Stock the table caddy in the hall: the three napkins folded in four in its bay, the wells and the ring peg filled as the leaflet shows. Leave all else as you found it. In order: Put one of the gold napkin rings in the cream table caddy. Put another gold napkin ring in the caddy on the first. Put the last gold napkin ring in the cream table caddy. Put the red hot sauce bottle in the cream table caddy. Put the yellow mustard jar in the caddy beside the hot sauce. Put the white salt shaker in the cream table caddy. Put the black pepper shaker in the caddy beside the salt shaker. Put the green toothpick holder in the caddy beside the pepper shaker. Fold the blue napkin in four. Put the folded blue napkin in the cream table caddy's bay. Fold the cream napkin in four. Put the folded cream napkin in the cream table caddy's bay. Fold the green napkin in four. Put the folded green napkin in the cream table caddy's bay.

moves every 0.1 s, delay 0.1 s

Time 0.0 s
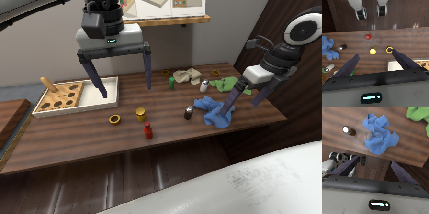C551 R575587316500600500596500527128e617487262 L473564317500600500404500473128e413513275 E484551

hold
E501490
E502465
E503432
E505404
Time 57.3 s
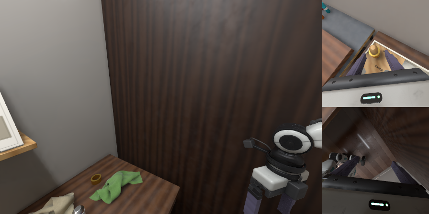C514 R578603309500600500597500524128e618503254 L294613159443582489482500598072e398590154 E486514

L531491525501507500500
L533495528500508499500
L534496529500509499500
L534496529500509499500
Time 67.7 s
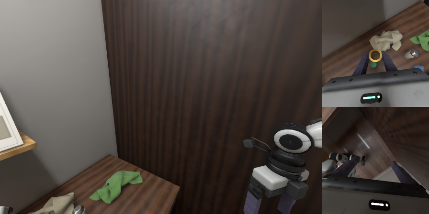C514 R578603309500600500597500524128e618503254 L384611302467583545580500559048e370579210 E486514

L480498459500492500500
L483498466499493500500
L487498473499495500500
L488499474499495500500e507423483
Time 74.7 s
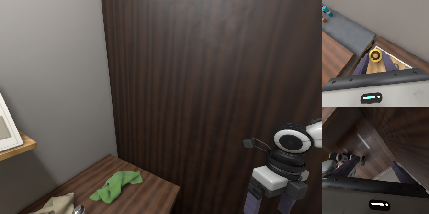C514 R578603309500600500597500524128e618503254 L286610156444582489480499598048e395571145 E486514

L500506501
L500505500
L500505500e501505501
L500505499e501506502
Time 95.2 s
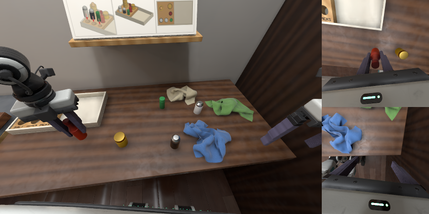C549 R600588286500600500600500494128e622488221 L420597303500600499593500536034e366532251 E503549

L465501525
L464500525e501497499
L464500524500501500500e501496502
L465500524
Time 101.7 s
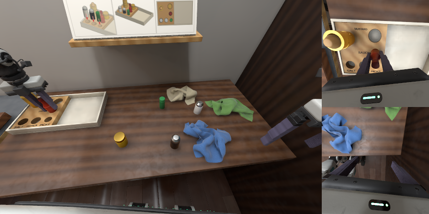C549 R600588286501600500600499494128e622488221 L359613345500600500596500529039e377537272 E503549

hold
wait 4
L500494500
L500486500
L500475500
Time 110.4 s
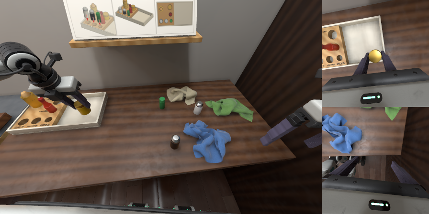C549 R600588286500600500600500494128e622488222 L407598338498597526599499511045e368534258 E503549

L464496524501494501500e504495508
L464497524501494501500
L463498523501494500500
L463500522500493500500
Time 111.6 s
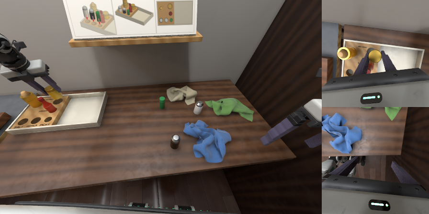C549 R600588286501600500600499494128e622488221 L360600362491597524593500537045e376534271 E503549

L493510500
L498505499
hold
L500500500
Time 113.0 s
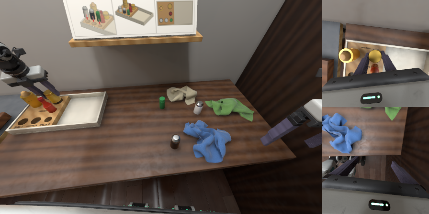C549 R600588286501600500600499494128e622488221 L356605362490596524593500537045e376536272 E503549

L500503500
hold
hold
hold
L500500500
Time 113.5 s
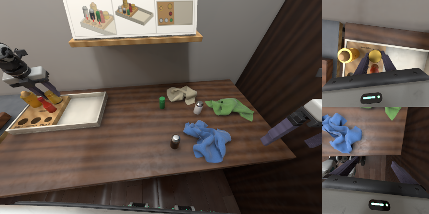C549 R600588286501600500600499494128e622488221 L356607362490597524593500538045e377536272 E503549

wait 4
L500500500
L500501500500501500500
L500503500
L500504500
L500503500501500500500
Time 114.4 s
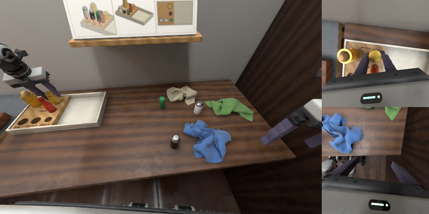C549 R600588286501600500600499494128e622488221 L356608362490597524593500537045e377537273 E503549

L500503500
L500504500
L500504500
L500504500
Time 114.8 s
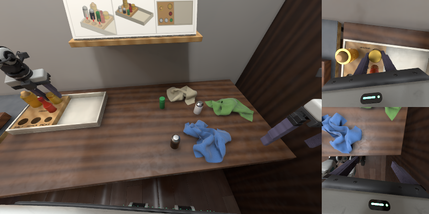C549 R600588286501600500600499494128e622488221 L356609362490596525593500537045e377538272 E503549

L500504499
L500504500
L500504500
L500503500
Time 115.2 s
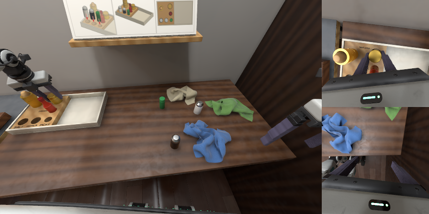C549 R600588286501600500600499494128e622488221 L356611362490596524593500537045e377538272 E503549

L500503500
L500504500
L501504500
L501504500
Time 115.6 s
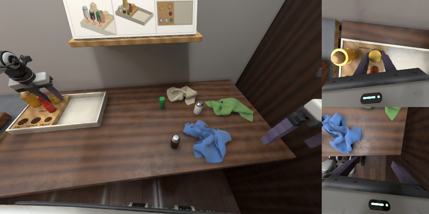C549 R600588286501600500600499494128e622488221 L355613362490596524593500537045e377539272 E503549

L500504500
L500500500500500500500
hold
hold
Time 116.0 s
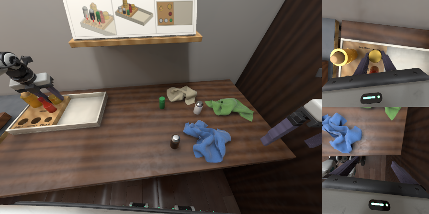C549 R600588286501600500600500494128e622488222 L355614362490596524593500537045e377539273 E503549

hold
hold
hold
L500500500500500500515
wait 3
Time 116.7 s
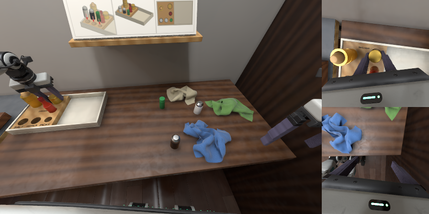C549 R600588286501600500600499494128e622488221 L356614362490596524593500537050e377539272 E503549

hold
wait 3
L500495500
L500487500
L500476500499500499500
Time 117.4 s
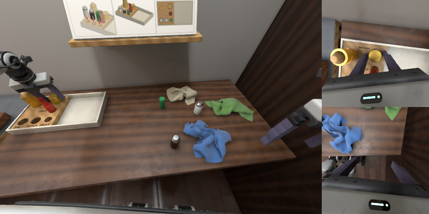C549 R600588286501600500600499494128e622488221 L356613362490596525593500537060e377539272 E503549

L502468500
L509468499500501500500
L516472498500502500500
L526480496500503500500
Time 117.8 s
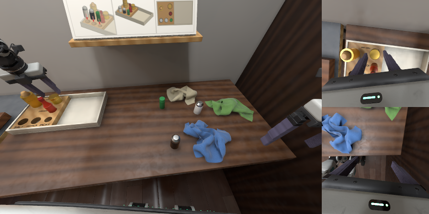C549 R600588286501600500600499494128e622488221 L357600362491597524593500536060e376535271 E503549

L535487496501504500500
L540491495501505500500
L542494494501506500500
L542497492501507499500
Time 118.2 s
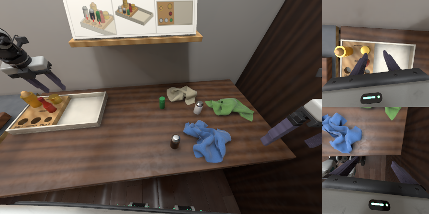C549 R600588286501600500600499494128e622488222 L372593360492596526595500531060e373532268 E503549

L542499490501508499503
L542501488501509500500
L543501488501509500500
L543500489501509499500e500497499
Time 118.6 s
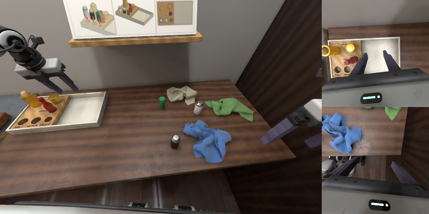C549 R600588286501600500600499494128e622488222 L390593356494595529598500519060e371533264 E503549

L542500489501509499500
L542501489501509499500
L542501489502509499500
L542500489502509500500
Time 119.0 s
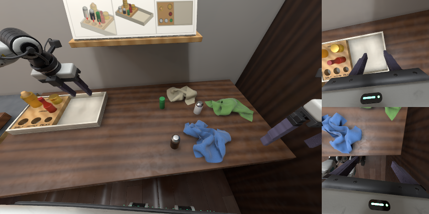C549 R600588286501600500600499494128e622488222 L409593350499595532600499506063e371532265 E503549

L543500488501509500503
L547500487501511500500
L553500485504513506500e511498517
R505502498 L559500483506516513500e515496524
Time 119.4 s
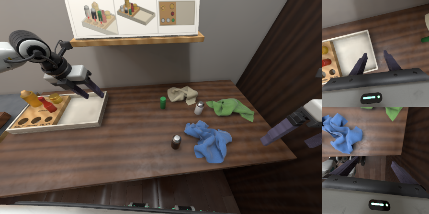C549 R600588285501600500600499494128e623488221 L426593346512594531599488499066e374533265 E503549

R506502497 L567500477507519519500e524494535
R505502498 L506495498500500501500 B500500500
R506503497
L505506486
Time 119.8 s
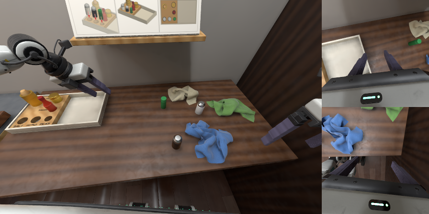C549 R600587285501600500600499494128e622488221 L429590351529588536595470497066e371534262 E503549

hold
R498500502 L493502501504501510500
hold
R501500500 L498499497
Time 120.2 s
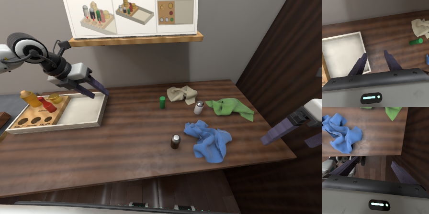C549 R600588286501600500600499494128e622488222 L430592347522592533597477498066e371534264 E503549

L499499494
R502500499 L499499489
R501500499 L497501484501501503500
L500503481502502504500
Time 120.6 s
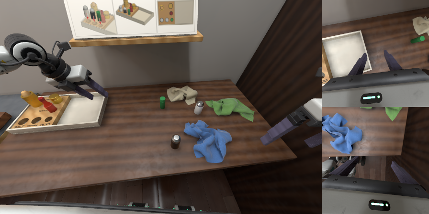C549 R600588286500600500600500494128e622488222 L429592345519592534598480497066e370534262 E503549

L505505478503503507500
L512507477504504510500
L518508478504505512500
L523508481504507511500
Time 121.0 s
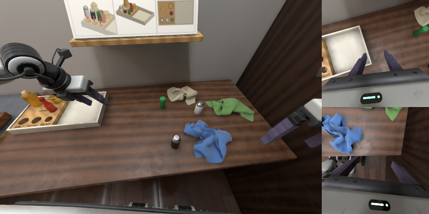C549 R600588286500600500600500494128e622488221 L432594335512592538599491492066e368534259 E503549

L528508486504507509500
L535507493503508506500
L541505500501509503500e520501532
L544504503501510501500e523498532
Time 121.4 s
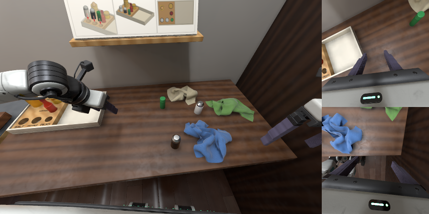C549 R600588286501600500600499494128e622488222 L444597329503590543598506481066e374535268 E503549

L544504505501510500500
L545503505500510499500
L545503505500510499500
L545504505501510499500
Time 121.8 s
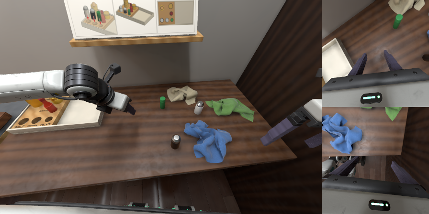C549 R600588286501600500600499494128e622488222 L464599331509590543594507466066e385536282 E503549

L546503505502510499500
L546503505501510499500e531501521
L545503506501509499500
L544503507501509499500
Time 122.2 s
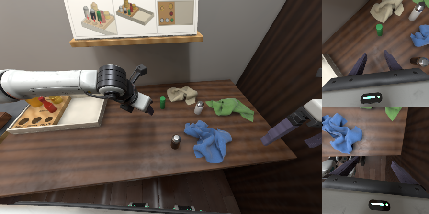C549 R600588286501600500600499494128e622488222 L484601333516589542588507452066e399537292 E503549

L544504507501508499500
L543504510501507499500
L543504512501507499500
L543504512501506499500
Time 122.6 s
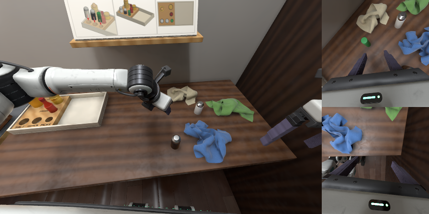C549 R600588286501600500600499494128e622488222 L504603336522589541581507442066e415540299 E503549

L543505512501506499500e538501508
L543505512501506499500
L542504513501506499500
L542505513501505499500
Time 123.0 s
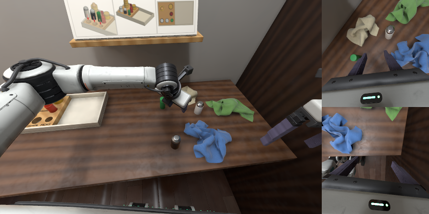C549 R600588286501600500600499494128e622488222 L523605341526588539575507435066e432540303 E503549

L541507512501505499500
L538510511501504499500
L533512509501503499500
L523511507
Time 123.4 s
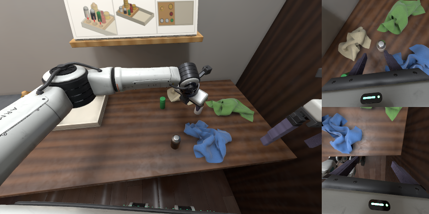C549 R600588286501600500600499494128e622488222 L541608346529588537571507429066e449543302 E503549

L514509505
hold
L501501501
hold
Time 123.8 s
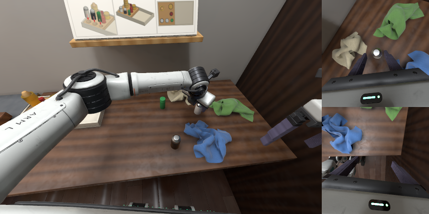C549 R600588286501600500600499494128e622488222 L549612348530588537569507428066e457546300 E503549

L500500500
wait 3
L500501500
L501503500499500499500
L503505500499500498500
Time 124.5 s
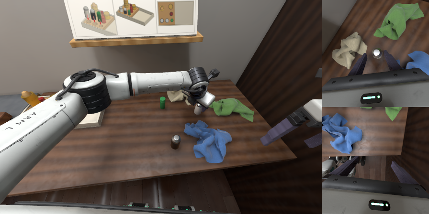C549 R600588286501600500600499494128e622488222 L549612348530587538570507428066e457546300 E503549

L504506500499499497500
L504506499498499497500
L504506499498500497500
L503505500
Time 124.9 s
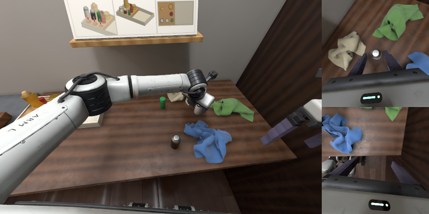C549 R600588286500600500600500494128e622488222 L550615348534587535570502429066e457548300 E503549

L501503500500500499500
L501501500500500499500
hold
hold
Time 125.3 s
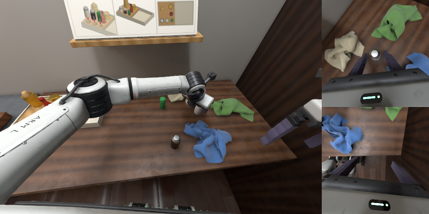C549 R600588286500600500600500494128e622488222 L551616348535587535570500429066e457549300 E503549

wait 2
L500500500500500500460
L500500500500500500460
L500500500500500500460
hold
L500500500500500500460
L500500500500500500477
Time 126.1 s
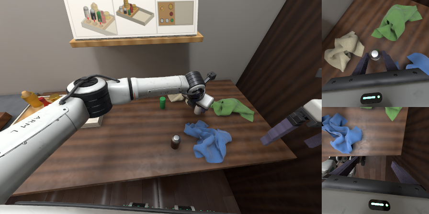C549 R600588286501600500600499494128e622488222 L551616348536587535570500429040e457549300 E503549

hold
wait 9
L500494500
L499486500
L498476500
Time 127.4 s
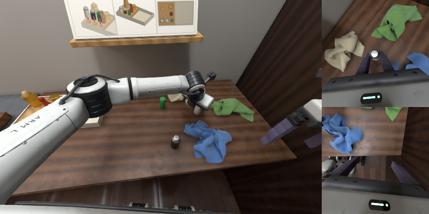C549 R600588286501600500600499494128e622488222 L551615348536587535570500429037e456549300 E503549

L496469498500499500500
L490468494500498500500
L482472491500497500500
L473478488499495500500
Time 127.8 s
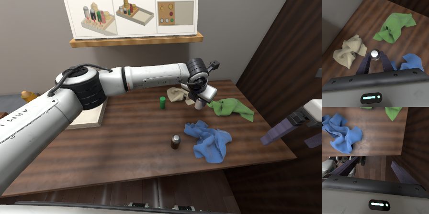C549 R600588286500600500600500494128e622488222 L547601346535586536572500430037e450541302 E503549

L466483485499494500500
L463487484500493500500
L462489484500493501500
L460492485499492501500
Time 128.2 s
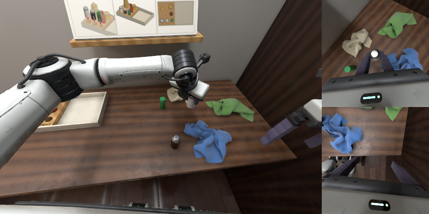C549 R600588286500600500600500494128e622488222 L535595341532586539577500437037e439538303 E503549

L458496487499491500500
L457499489499490500500
L457501489499490501500e467497493
L457501489499490501500e470495492
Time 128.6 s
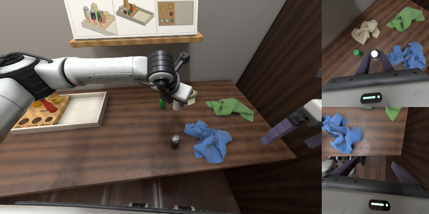C549 R600588286500600500600500494128e622488222 L517592335527586543585499447037e423537302 E503549

L457501489500490501500
L457502490500490500500
L456501490499490500500
L456501489499490501500
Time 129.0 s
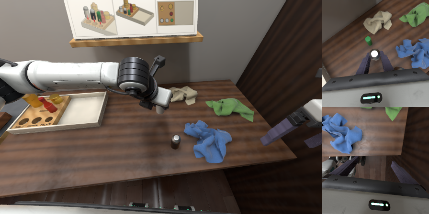C549 R600588286500600500600500494128e622488222 L495593330520586547593499462037e405536296 E503549

L457501489500489501500
L457501490500489501500
L457501489499490500500e469498478
L457501489499490500500e470496476
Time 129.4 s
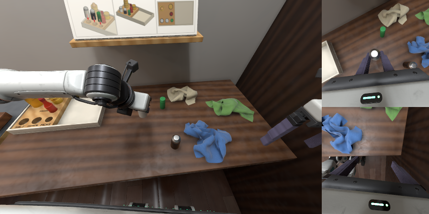C549 R600588286500600500600500494128e622488222 L478593326512586549597500476037e395537290 E503549

L457501489500490501500e470498474
L457501489500490501500e472498472
L457501490500490500500
L456501492499490500500
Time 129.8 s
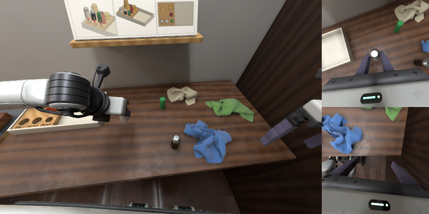C549 R600588286500600500600500494128e622488222 L459593321505586550600500491037e381536278 E503549

L456501493499490501500
L456502495500490501500
L456502497500489500500
L456502497500489500500
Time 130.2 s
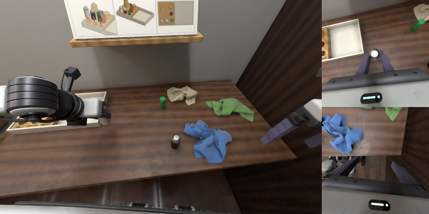C549 R600588286500600500600500494128e622488221 L437594318496587550600499508037e368536257 E503549

L456502497500489501500
L455502498500489501500
L455502498500490500500
L456502497500490500500
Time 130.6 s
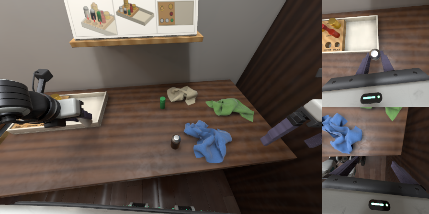C549 R600588286500600500600500494128e622488221 L417595317488587548597500525037e362535240 E503549

L456502497500489501500
L456502497500489501500
L456502497500490500500
L455502497500490500500
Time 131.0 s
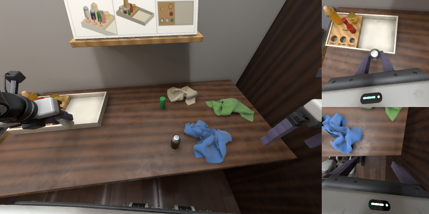C549 R600588286500600500600500494128e622488221 L400596316481587546592500538037e361534230 E503549

L455502497501489501500e500500480
L456502497501489501500e500501483
L456502498500490500500e500501485
L456503499500490500500
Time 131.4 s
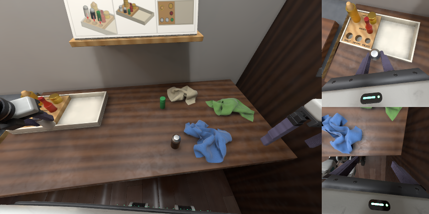C549 R600588286500600500600500494128e622488221 L380597315474587543585500552037e361533220 E503549

L457504500500491500500
L457504503500492501500
L458505506500493501500
L461505507500494501500
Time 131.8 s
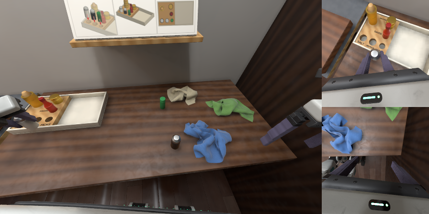C549 R600588286500600500600500494128e622488222 L358599316468587538576500565037e361533218 E503549

L465504507501495500500
L474503505501496500500
L484502503500497501500
L493500502
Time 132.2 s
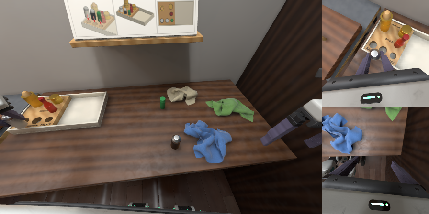C549 R600588286501600500600500494128e622488222 L345601318466587536572499570037e361533220 E503549

hold
L500499500
hold
L500500500
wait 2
L497501502
